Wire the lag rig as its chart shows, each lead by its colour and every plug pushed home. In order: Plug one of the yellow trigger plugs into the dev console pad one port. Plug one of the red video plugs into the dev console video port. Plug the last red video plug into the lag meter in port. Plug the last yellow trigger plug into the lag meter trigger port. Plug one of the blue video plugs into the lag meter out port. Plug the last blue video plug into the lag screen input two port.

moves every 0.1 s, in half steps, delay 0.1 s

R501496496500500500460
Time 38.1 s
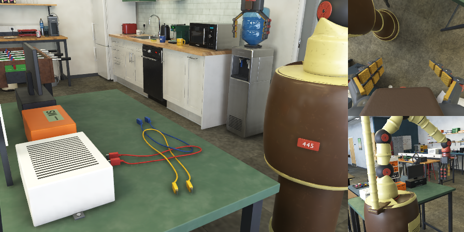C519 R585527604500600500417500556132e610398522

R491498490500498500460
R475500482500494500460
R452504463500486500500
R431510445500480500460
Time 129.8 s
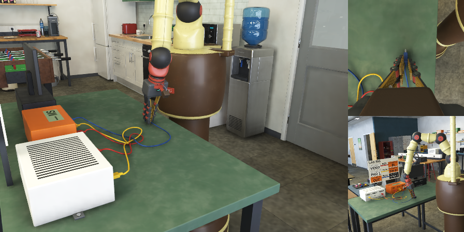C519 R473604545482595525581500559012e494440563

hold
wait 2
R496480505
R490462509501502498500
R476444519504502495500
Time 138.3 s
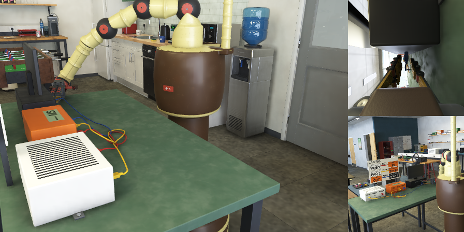C519 R354599595524505403496600505027e410520655

hold
hold
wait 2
R504494501498500499500
R506494502498498499500
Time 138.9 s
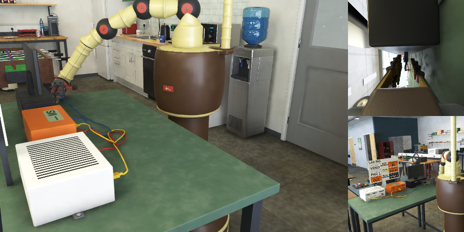C519 R354599595524505403496600504027e410520655

hold
hold
hold
R495492515
R487490529
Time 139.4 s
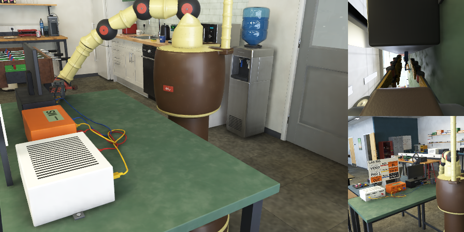C519 R354599595525504403497600504027e410521655

R486486539502502501500
R493482536505504504500
R505468532516504510500
R519458528524504515500
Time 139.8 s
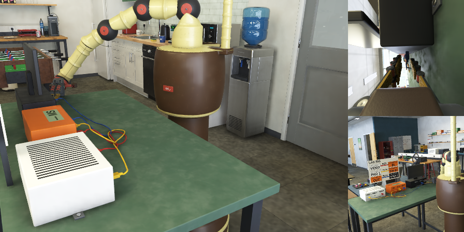C519 R351597602524506403496600505027e411520659

R531442532531502520500
R543434539533498521500
R547424545535496521500
R548422549537494522500
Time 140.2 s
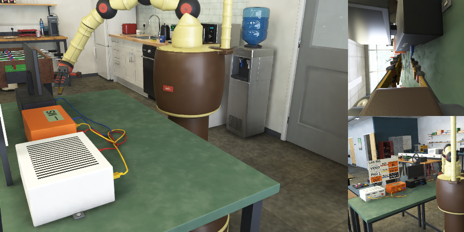C519 R356588608519527405485596524027e411489662

R544424550535492521500
R534438540526492516500
R522460527514496507500
R510480514506498502500
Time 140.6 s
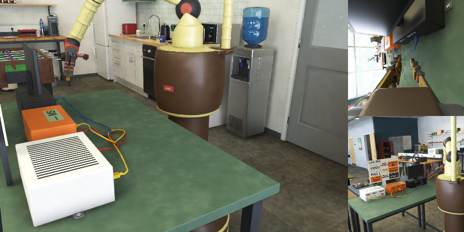C519 R365574617516549414471585544027e420459664

R504492506
hold
Re469480504
hold
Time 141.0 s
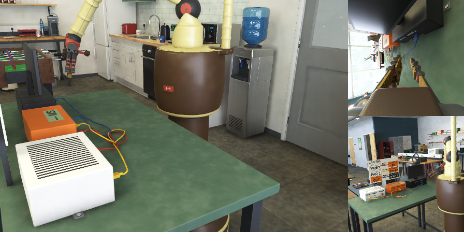C519 R366572619516552416470584546027e422456664

hold
hold
hold
hold
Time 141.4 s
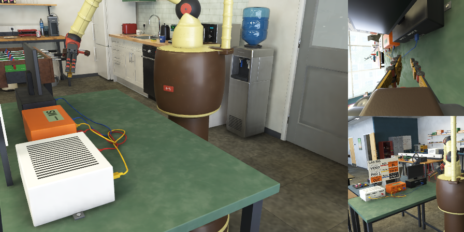C519 R366572619516552416470584546027e422456664

hold
hold
hold
hold
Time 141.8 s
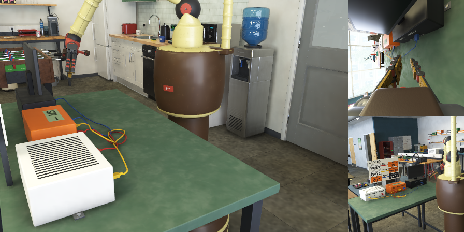C519 R366572619516552416470584546027e422456664

hold
hold
hold
hold
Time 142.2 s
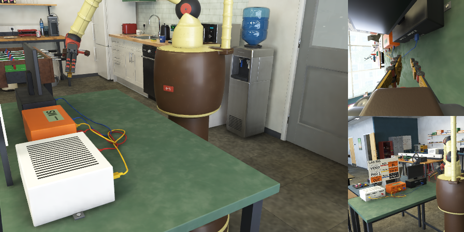C519 R366572619516552416470584546027e422456664

done
